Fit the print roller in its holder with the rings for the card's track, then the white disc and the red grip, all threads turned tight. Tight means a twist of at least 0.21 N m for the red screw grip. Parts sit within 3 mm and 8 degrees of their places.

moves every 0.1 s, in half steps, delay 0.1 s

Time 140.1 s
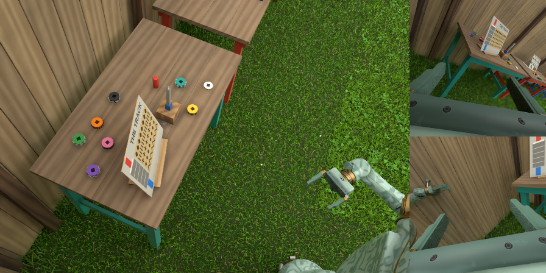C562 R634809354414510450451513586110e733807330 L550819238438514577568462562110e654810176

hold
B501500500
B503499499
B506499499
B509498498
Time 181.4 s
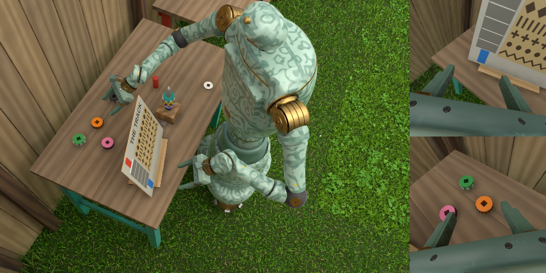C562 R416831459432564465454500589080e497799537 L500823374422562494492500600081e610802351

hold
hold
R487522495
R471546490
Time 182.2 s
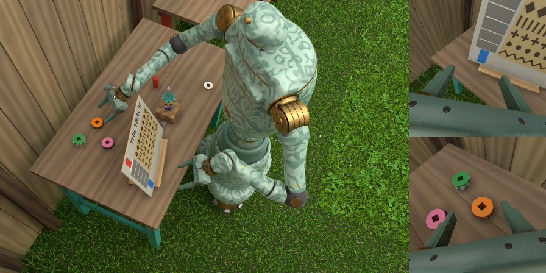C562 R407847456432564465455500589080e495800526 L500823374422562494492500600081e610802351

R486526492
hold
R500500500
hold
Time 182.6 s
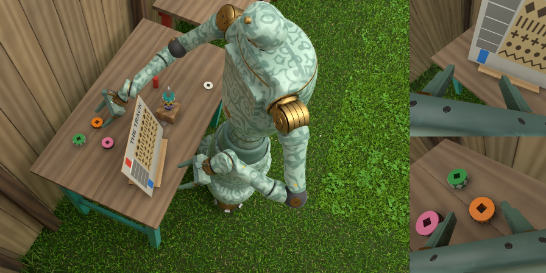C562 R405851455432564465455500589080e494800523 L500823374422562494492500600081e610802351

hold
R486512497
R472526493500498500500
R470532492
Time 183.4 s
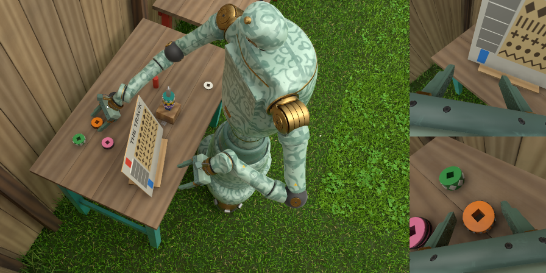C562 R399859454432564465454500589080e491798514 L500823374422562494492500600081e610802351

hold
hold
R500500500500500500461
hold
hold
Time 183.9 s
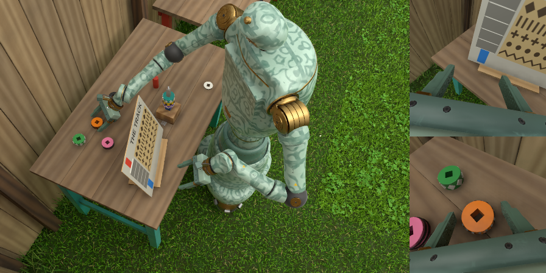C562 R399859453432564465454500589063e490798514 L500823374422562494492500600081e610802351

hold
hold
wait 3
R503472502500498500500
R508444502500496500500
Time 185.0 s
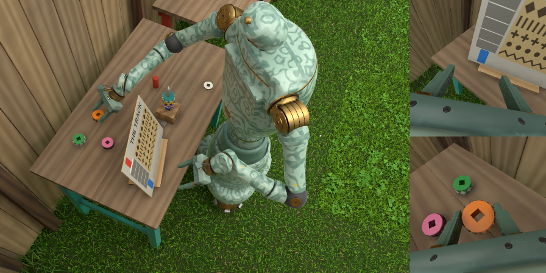C562 R404842455436564458445500583055e490796526 L500823374421562494492500600081e610802351

R563418522498466499500
R562422521501468498500
R549434519501474498500
R536452513499480497500
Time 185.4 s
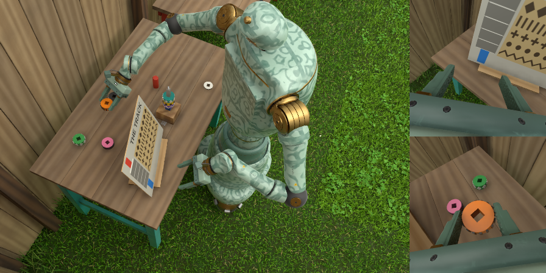C562 R416826459447564445428499569055e490786545 L500823374422562494492500600081e610802351

R519472506
R506490501500496500500
R500498500
hold
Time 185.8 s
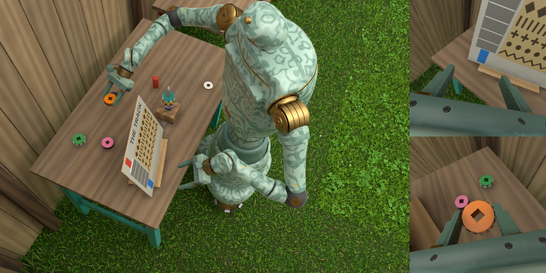C562 R420821461451564441423500564055e490781551 L500823374422562494492500600081e610802351

hold
hold
B496501496
B485504485
B471508469
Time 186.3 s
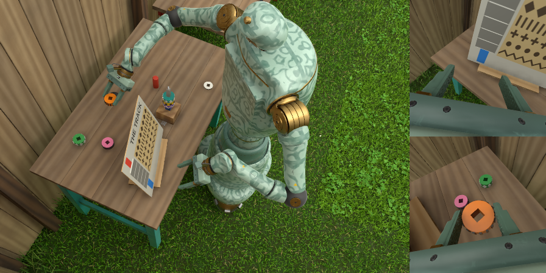C562 R421821463450565442424500565055e493781552 L500824376422562495494500600081e610802351

B457512454
B448515445
B445516442
B448515445
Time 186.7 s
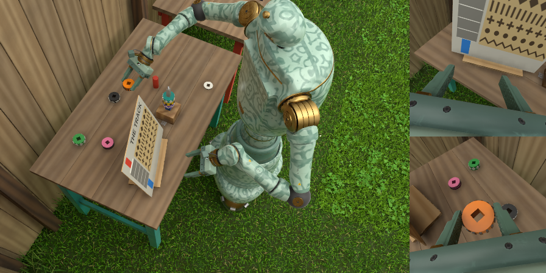C562 R445821490442564450435500576055e528780567 L510823392422562506508500600081e614802350

B457513453
B469509467
B485504484
hold
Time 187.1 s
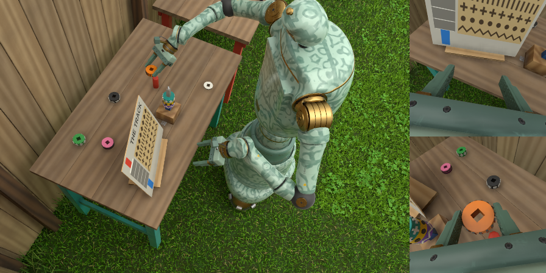C562 R462820505437564456443500582055e551781573 L518823401422561514518500598081e616802349

hold
hold
hold
hold
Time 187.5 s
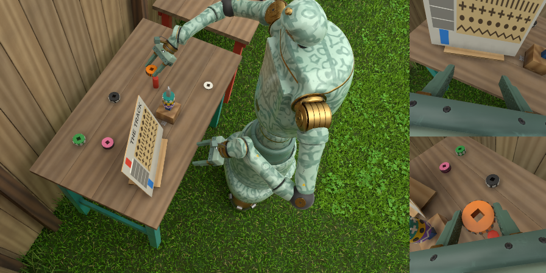C562 R462821505437564456443500582055e553781574 L517823401423562514518500598081e616802349

hold
R522490487
R550478476
R575472465
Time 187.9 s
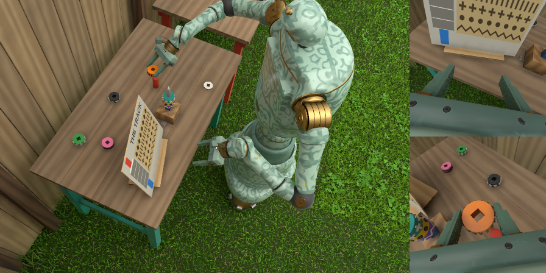C562 R466819503437564456443500582055e554780575 L517823401423562514518500598081e616802349

R586470462
R595470460
R597470461
R595468458
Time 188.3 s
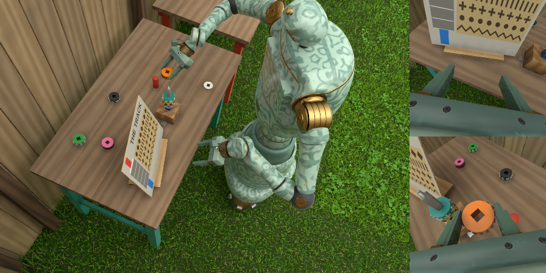C562 R485813495437564456443500582055e559781579 L517823401423562514518500598081e616802349

R588466456
R569464456
R546466456e485524471
R515470458e474524464
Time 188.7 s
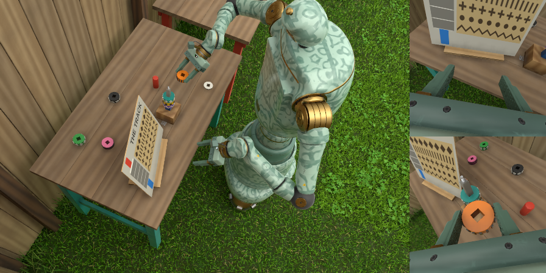C562 R499806486437564456443500582055e559783576 L517823401423562514518500598081e616802349

R492476465e470514465
R488484481
hold
R500498500
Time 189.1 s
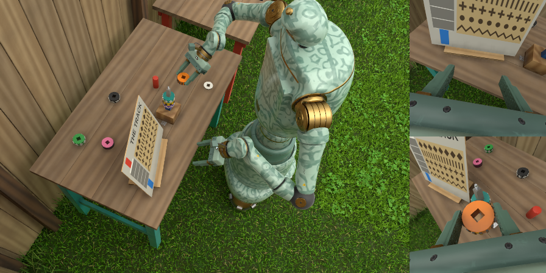C562 R498803481438565456443500582055e555785572 L517823401423562514518500598081e616802349

hold
R497498497
R477490486500502500500
R456482472
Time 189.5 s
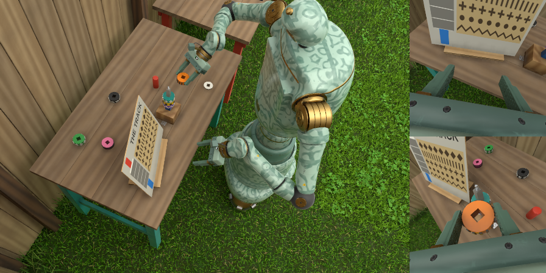C562 R496802480437564456443500582055e553785570 L517823401423562514518500598081e617802349

R440482460500502500500
R436488459500502502500
R450498469
R470506480
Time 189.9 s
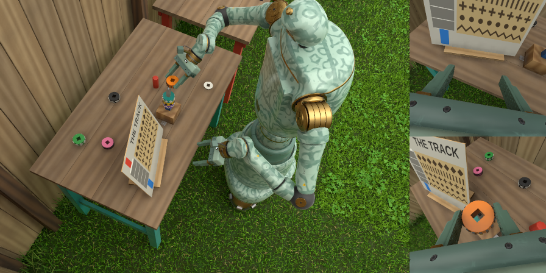C562 R484800472437564457444500583055e545786560 L517823401423562514518500598081e617802349

R486512490
R495518497
R498524500
R502528500
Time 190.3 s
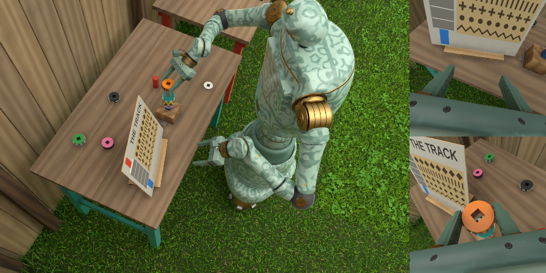C562 R482803471436564457444500583055e545788558 L517823401423562514518500598081e617802349

R502528500
R502532500
R500550500
R500562498
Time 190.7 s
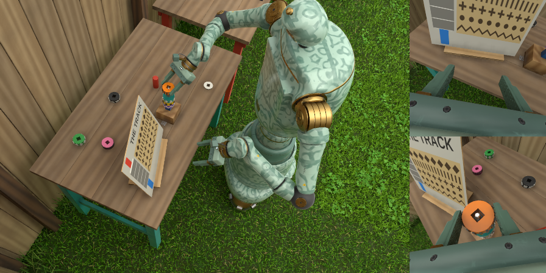C562 R482809471436564457444500583055e546789559 L517823401423562514518500598081e617802349

R502550499
R502528500e511516497
R502512500e507510496
R500504500500500500525
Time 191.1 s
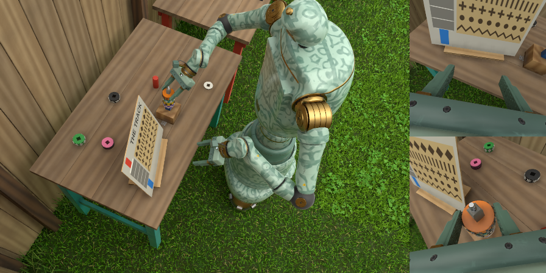C562 R482819471436564457444500583055e550794558 L517823401423562514518500598081e616802349

R500502500
R500502500
hold
hold
hold
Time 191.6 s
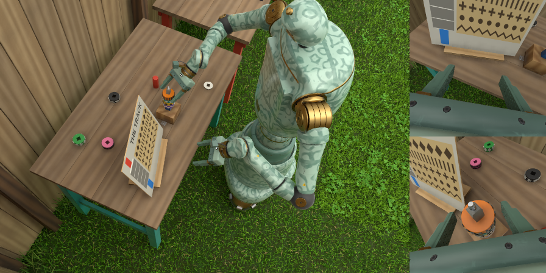C562 R482819471436564457444500583080e550794558 L517823401423562514518500598081e617802349

hold
R514484518500504500500
R527468540500506500500
R526464569500512500500
R516472591500516500500
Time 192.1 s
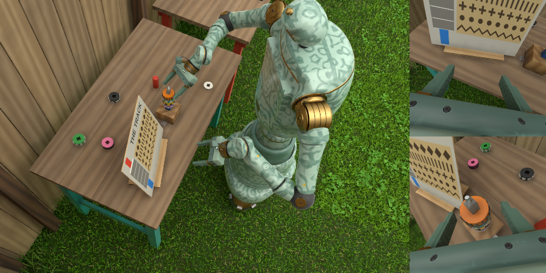C562 R486814478434564460448500585080e553791565 L517823401423562514518500598081e617802349

R501484608500522498500
R490490613500524498500
R481498615500524500500
R477504614500524500500
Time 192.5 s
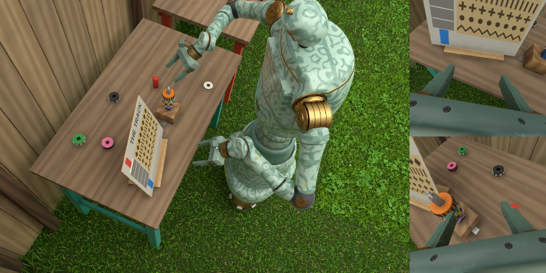C562 R485812501429564471462500592080e561782579 L517823401423562514518500598081e617802349

R473506613500524500500e540462547
R473506613500524500500e537462540
R473508613500522500500
R473506613500522500500
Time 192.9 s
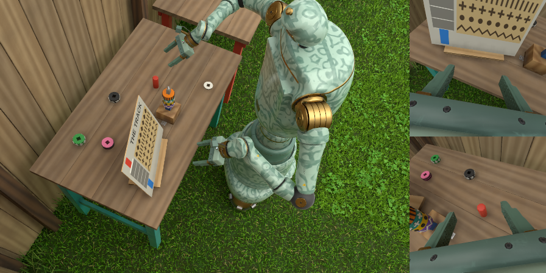C562 R479813525425564482478501597080e569774588 L517823401423562514518500598081e616802349

R478504612500520500500
R481502607500520500500
R485500589502516500500
R491498566502512500500
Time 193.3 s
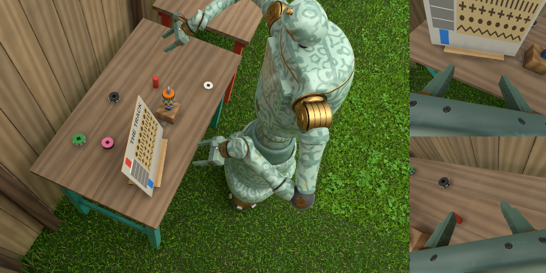C562 R475814546424564492491501600080e574765593 L517823401423562514518500598081e616802349

R497498536500508500500
hold
hold
hold
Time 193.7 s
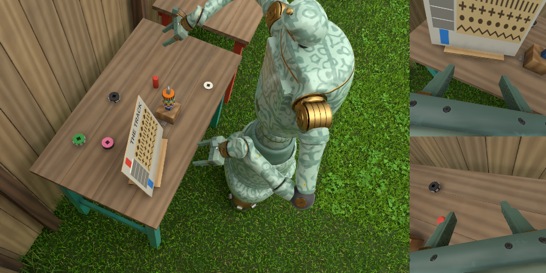C562 R475814551423564495494501600080e575763594 L517823401423562514518500598081e616802349

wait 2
B502500502
B506501507
B510501512
B514502517
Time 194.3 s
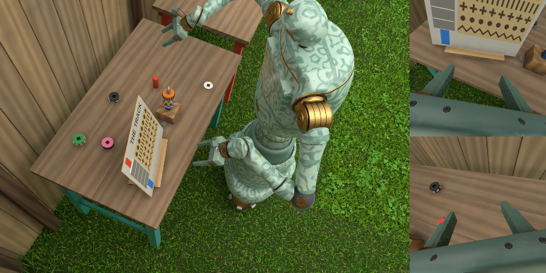C562 R472814549423564494493501600080e570763592 L517823399422562513517500599081e616802349

B518502522
B522503526
B525503530
B528504533
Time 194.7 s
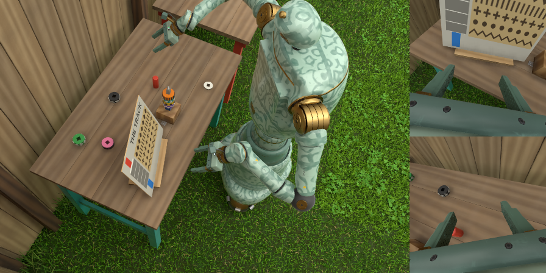C562 R461814538424564490487501599080e558763588 L514823392422562509511500599081e616802347

B530505536
B531505537
B532505539
B533505540
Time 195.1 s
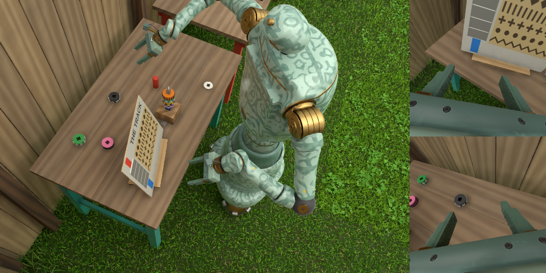C562 R440814515426564481476501597080e528763574 L509823375421562500500500600081e617802342

B533505540
B533504539
B532504538
B530504536
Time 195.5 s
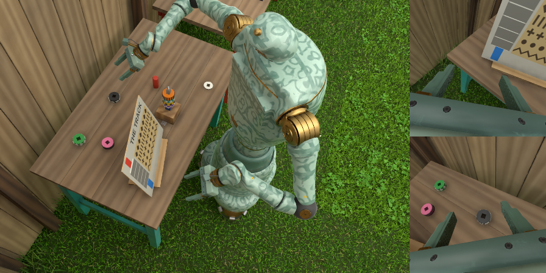C562 R424814493428564474466501594080e509763562 L507823361422562492490500599081e617802339

B528504533
B525504530
B522503526
B518503522
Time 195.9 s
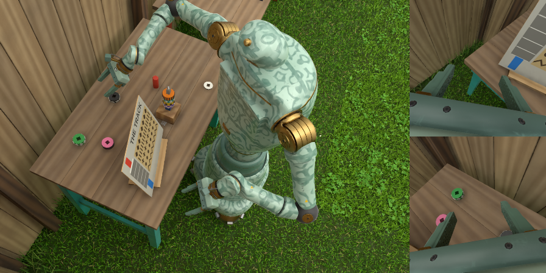C562 R410814467431564466456501590080e484763544 L506823345423562484479500598081e618802335

B515502518
B511501513
B506500508
hold
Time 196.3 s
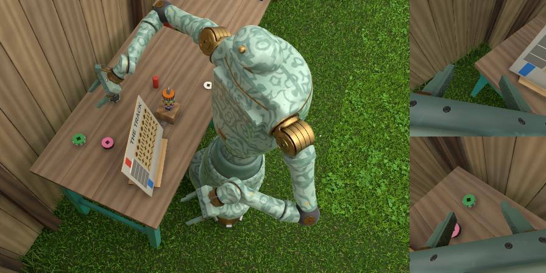C562 R405814456433564463453501588080e477763538 L507823338424562480475500597081e619802334

hold
hold
hold
R490524487
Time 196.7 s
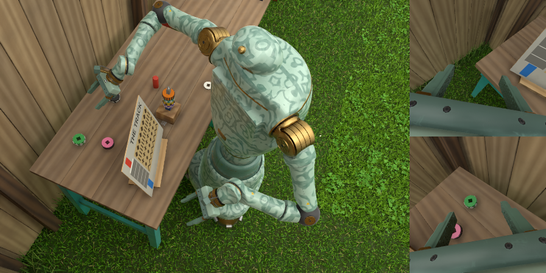C562 R404814455433564463452501588080e476763537 L507823338424562480474500597081e619802334

R479548472
R468568458500502500500
R461576450
R459582443499504502500
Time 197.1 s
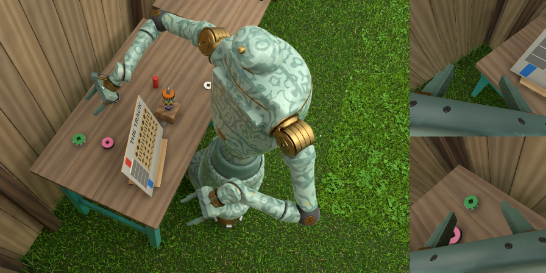C562 R400822450433564463453501588080e475772531 L507823338424562480474500597081e619802334

R459584443500506503500
R461582444502510501500
R463580448502512501500
R468568458500512500500
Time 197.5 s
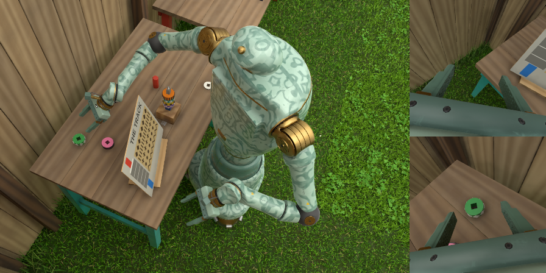C562 R390842438431564467457500590080e472791508 L507823338424562480474500597081e619802334

R476550470500510500500
R489526485502508501500
hold
R502500501
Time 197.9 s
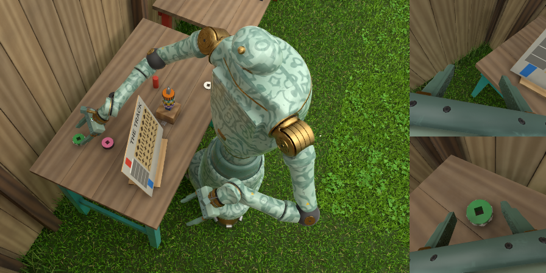C562 R386851432429564471463500593080e472795500 L507823338424562480474500597081e619802334

hold
R498502499
R488512495
R481524492498498499500
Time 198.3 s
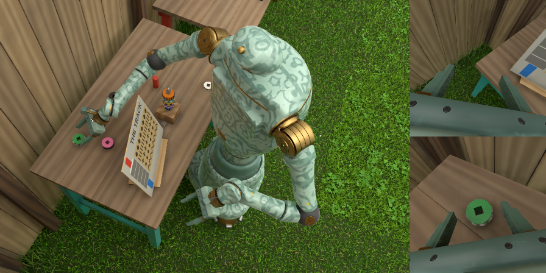C562 R386851432429564472463500593080e472795499 L507823338424562480474500597081e619802334

R479530491
R485528493
R493522496
R497514500
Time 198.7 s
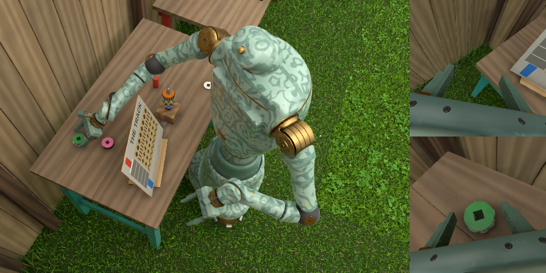C562 R382857431429565471463501593080e471796493 L507823338424562480474500597081e619802334

hold
R500500500
hold
R500500500500500500462
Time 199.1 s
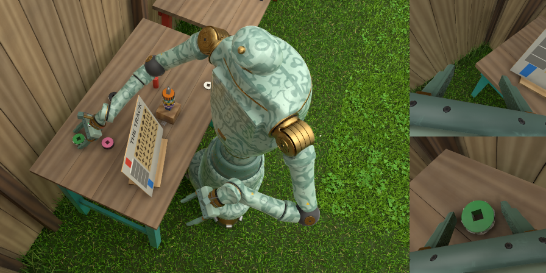C562 R382859431429565471463500593080e471796491 L507823338424562480474500597081e619802334

hold
hold
hold
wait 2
R503472500
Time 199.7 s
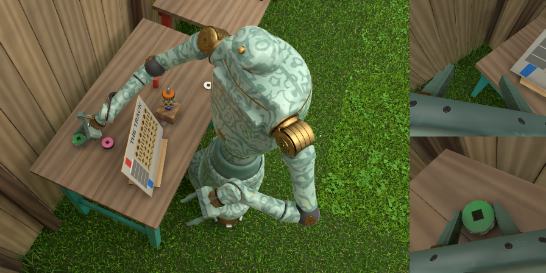C562 R382859431429565471463500593054e471796491 L507823338424562480474500597081e619802334

R506442499500498500500
R509414502500492500500
R517400501500488500500
R523394501500484500500
